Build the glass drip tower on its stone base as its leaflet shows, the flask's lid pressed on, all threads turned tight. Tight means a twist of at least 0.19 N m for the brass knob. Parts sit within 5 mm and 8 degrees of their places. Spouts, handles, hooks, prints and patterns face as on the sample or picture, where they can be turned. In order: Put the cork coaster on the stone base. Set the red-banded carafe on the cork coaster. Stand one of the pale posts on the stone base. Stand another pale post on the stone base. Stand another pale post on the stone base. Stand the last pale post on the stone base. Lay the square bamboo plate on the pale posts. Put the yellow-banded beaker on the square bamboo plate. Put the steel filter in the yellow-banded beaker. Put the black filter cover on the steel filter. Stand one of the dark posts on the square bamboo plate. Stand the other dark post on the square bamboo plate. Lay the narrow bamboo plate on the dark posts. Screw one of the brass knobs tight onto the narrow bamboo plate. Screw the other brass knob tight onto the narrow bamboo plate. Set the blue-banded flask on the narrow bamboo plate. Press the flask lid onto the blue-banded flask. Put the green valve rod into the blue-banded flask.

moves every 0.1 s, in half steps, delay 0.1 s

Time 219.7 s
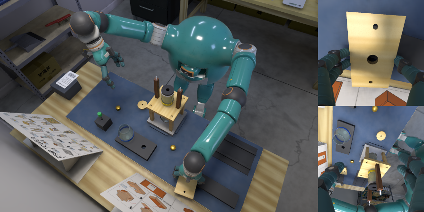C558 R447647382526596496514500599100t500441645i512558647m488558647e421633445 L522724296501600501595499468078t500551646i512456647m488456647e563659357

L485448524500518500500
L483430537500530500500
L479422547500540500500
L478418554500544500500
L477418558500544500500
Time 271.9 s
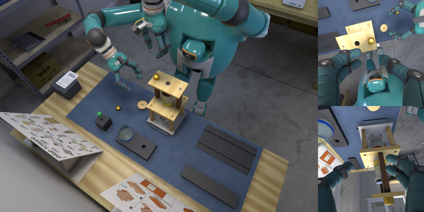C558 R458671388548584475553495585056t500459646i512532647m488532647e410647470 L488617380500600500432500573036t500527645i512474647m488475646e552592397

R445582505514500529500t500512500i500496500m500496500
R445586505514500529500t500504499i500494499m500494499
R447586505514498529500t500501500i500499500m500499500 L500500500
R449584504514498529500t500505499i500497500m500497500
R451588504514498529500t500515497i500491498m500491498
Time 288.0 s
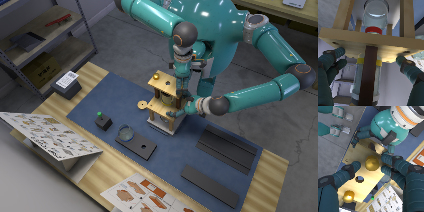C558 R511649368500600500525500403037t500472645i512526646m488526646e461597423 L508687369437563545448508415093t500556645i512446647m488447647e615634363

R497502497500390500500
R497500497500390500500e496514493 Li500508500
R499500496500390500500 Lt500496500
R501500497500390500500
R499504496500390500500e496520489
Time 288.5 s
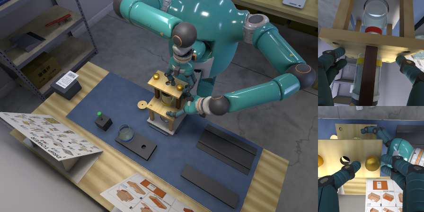C558 R511648368501600500596499473037t500472645i512526646m488526646e460602420 L508687369437563545448508415093t500556646i512445646m488447647e615634363

R499500496500390500500
R499500496500392500500 Li500509501
R501502496498390501500e498518492
R501502497500390500500
R504500499500390500500
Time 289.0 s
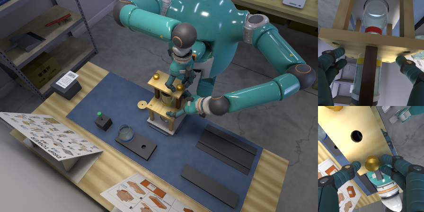C558 R511649367500600500571500570037t500472645i512526646m488526646e459607418 L508687369437563545448508415093t500556645i512445646m488447647e615634363

R501504497500390500500e501516491 Li500509502
R501502497500390500500 Lt500495501
R501500497500390500500 Li500510502
R502500499500390500500e500512494
R500502500498392501500
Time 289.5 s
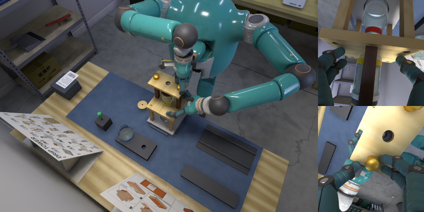C558 R512649367501600501475500597037t500472645i512526646m488526646e460612416 L508687369437563545448508415092t500555645i512445647m488447647e615634363

R500500500498422501500
R501500497500466500500
hold
hold
hold
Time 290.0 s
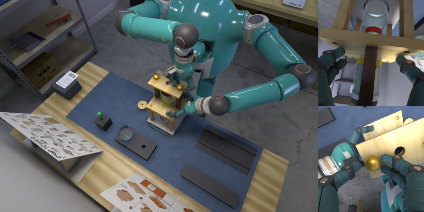C558 R512649367500600500435500576037t500472645i512526646m488526646e460614415 L508687369437563545448508415092t500555646i512445647m488447647e615634363

hold
Li500511501
R497502499
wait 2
R497500497
Rt500503500i500497500m500497500
Rt500504500i500496500m500496500
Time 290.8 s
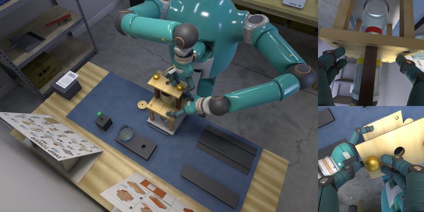C558 R511649367500600500435500576037t500472645i512526646m488526646e459614415 L508687369437563545448508415092t500555646i512445647m488447647e615634363

Rm500496500
Rt500504500i500496500m500496500 Li500511500
Rt500504500i500496500m500496500
Ri500496500m500496500
Rt500504500i500496500m500496500
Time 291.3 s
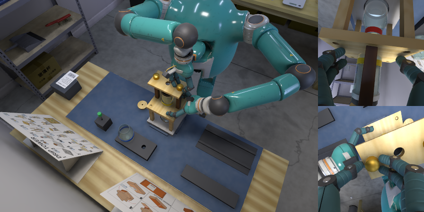C558 R511649367500600500435500576025t500478645i512521646m488520646e459614415 L508687369437563545448508415093t500556646i512446646m488447647e615634363

Rt500504500i500496500m500496500
Rt500499500i500496500m500501500 Lt500494500
Rt500504499i500497499m500496499
Rt500516494i500489496m500487496 Li500512501
Rt500523490i500485494m500482493
R499502498500508500500i500485494
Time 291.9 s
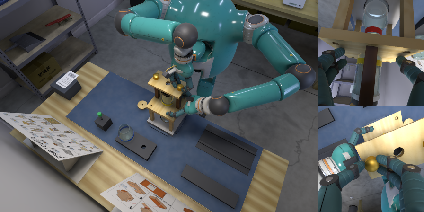C558 R511649367500600500435500576018t500482645i512517646m488517646e459614415 L508687369437563545448508415093t500556645i512446646m488447647e615634363

R499500498500550500500i500484494m500483494
R497500497500594500500m500483493e499484509 Lt500494501i500512502
R497500497500614500500
R497500497500618500500e499482509
R497502499500618500500
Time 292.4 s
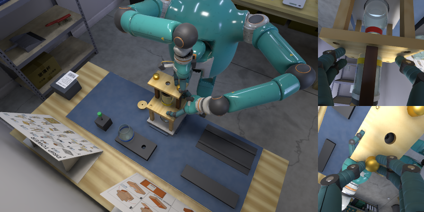C558 R511649367500600500511500599017t500482645i512516646m488517646e459610417 L509687369437563545448508415091t500554646i512446647m488447647e615634363

R497500499500618500500e499480511
R496500499500616500500t500523489i500482493m500480492
R496502499500616500500i500483493m500481492
R497502499500618500500t500520491i500484494m500483494e499482511 Lt500497500
R498500501498618501500t500522490i500483494m500482493
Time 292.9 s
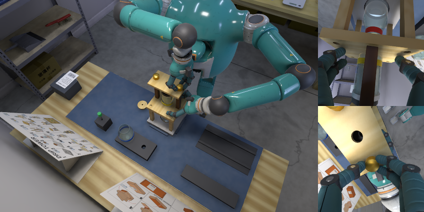C558 R511649367500600500594500534017t500482645i512516646m488517646e459605419 L509687369437563545448508415091t500554646i512446647m488447647e615634363

R498500501498618501500t500520491i500485494m500483494e502476512
R498502501500618500500t500523489i500482493m500480492 Li500511501
R498502501500618500500i500483493m500481492e508474512
R499500498500618500500t500520491i500485494m500483493 Lt500498501
R499502498500618500500
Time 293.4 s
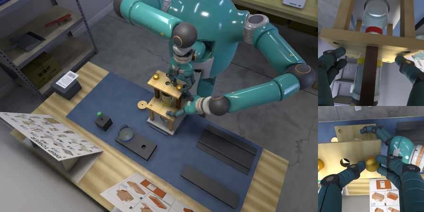C558 R511649368500600500572500430017t500483645i512516646m488517646e461599422 L509687369437563545448509415091t500554645i512446647m488447647e615634363

R500502500500618500500e508478512
R500502500500618500500t500522490i500483494m500481493 Lt500498500
R499502498500616500500t500525488i500481492m500479491e514474512 Li500510500
R499500498500618500500t500520491i500485494m500483493 Lt500499500
R501500497500618500500e519474513
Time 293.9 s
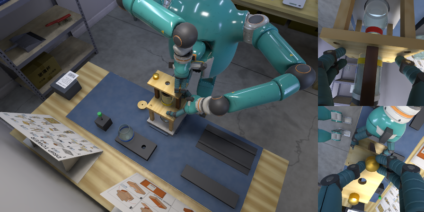C558 R511649368500600500469500405017t500483645i512516646m488517646e464593425 L509687369437563545448508415091t500554646i512447647m488447647e615635363

R499502498500618500500
R499502496500618500500e519476513 Li500509501
R499502496500618500500
R499502496500618500500t500523489i500482493m500480492e523476512 Lt500499500
R499502496500616500500t500526487i500480492m500478491
